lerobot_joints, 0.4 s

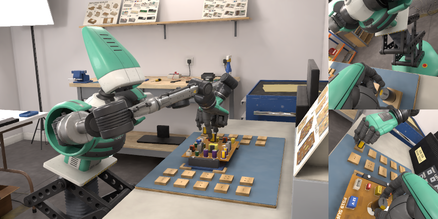R joints 128 32 -90 93 114 -60 -13, 545 39 933, 0 4 -100, 27 96 4, 9, tips 15 30 124, 15 65 125, 7 45 63, -10 43 56, -22 42 51. L joints 103 62 -65 94 130 -113 -87, 461 259 900, -2 -2 -100, 70 72 -3, 26, tips 15 -18 125, 15 -75 125, 6 -44 74, -10 -40 66, -21 -39 60. Torso joints 95. Base. Camera 834 -1153 1282, -37 91 -20, 93 37 -3
{"right_j1.pos": 127.7, "right_j2.pos": 31.5, "right_j3.pos": -90.1, "right_j4.pos": 93.5, "right_j5.pos": 114.4, "right_j6.pos": -59.9, "right_j7.pos": -13.2, "right_grip.pos": 10, "right_thumb_x.pos": 15.3, "right_thumb_y.pos": 30.4, "right_thumb_z.pos": 124.3, "right_index_x.pos": 15.3, "right_index_y.pos": 64.5, "right_index_z.pos": 125.3, "right_middle_x.pos": 6.9, "right_middle_y.pos": 44.6, "right_middle_z.pos": 62.8, "right_ring_x.pos": -10.4, "right_ring_y.pos": 43.3, "right_ring_z.pos": 55.5, "right_little_x.pos": -22.0, "right_little_y.pos": 41.9, "right_little_z.pos": 50.8, "left_j1.pos": 103.4, "left_j2.pos": 61.6, "left_j3.pos": -64.7, "left_j4.pos": 94.4, "left_j5.pos": 129.5, "left_j6.pos": -112.7, "left_j7.pos": -86.8, "left_grip.pos": 27, "left_thumb_x.pos": 14.6, "left_thumb_y.pos": -18.2, "left_thumb_z.pos": 124.7, "left_index_x.pos": 14.8, "left_index_y.pos": -74.8, "left_index_z.pos": 125.3, "left_middle_x.pos": 6.3, "left_middle_y.pos": -43.6, "left_middle_z.pos": 73.9, "left_ring_x.pos": -9.6, "left_ring_y.pos": -40.1, "left_ring_z.pos": 65.9, "left_little_x.pos": -21.5, "left_little_y.pos": -38.8, "left_little_z.pos": 59.6, "t1.pos": 95.1, "forward.pos": 0.0, "left.pos": 0.0, "turn_left.pos": 0.0}

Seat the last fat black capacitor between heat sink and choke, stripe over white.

{"right_j1.pos": 126.9, "right_j2.pos": 32.3, "right_j3.pos": -90.1, "right_j4.pos": 94.4, "right_j5.pos": 114.0, "right_j6.pos": -59.0, "right_j7.pos": -13.3, "right_grip.pos": 0, "right_thumb_x.pos": 16.2, "right_thumb_y.pos": 42.0, "right_thumb_z.pos": 121.4, "right_index_x.pos": 16.7, "right_index_y.pos": 53.2, "right_index_z.pos": 122.1, "right_middle_x.pos": 6.9, "right_middle_y.pos": 44.6, "right_middle_z.pos": 62.7, "right_ring_x.pos": -10.6, "right_ring_y.pos": 43.6, "right_ring_z.pos": 55.3, "right_little_x.pos": -21.6, "right_little_y.pos": 41.8, "right_little_z.pos": 50.8, "left_j1.pos": 103.0, "left_j2.pos": 61.8, "left_j3.pos": -64.7, "left_j4.pos": 94.8, "left_j5.pos": 129.4, "left_j6.pos": -112.4, "left_j7.pos": -86.9, "left_grip.pos": 15, "left_thumb_x.pos": 14.7, "left_thumb_y.pos": -27.3, "left_thumb_z.pos": 124.7, "left_index_x.pos": 14.9, "left_index_y.pos": -66.6, "left_index_z.pos": 125.3, "left_middle_x.pos": 6.3, "left_middle_y.pos": -43.8, "left_middle_z.pos": 74.1, "left_ring_x.pos": -9.6, "left_ring_y.pos": -40.1, "left_ring_z.pos": 65.5, "left_little_x.pos": -21.4, "left_little_y.pos": -38.9, "left_little_z.pos": 59.8, "t1.pos": 95.1, "forward.pos": 0.0, "left.pos": 0.0, "turn_left.pos": 0.0}
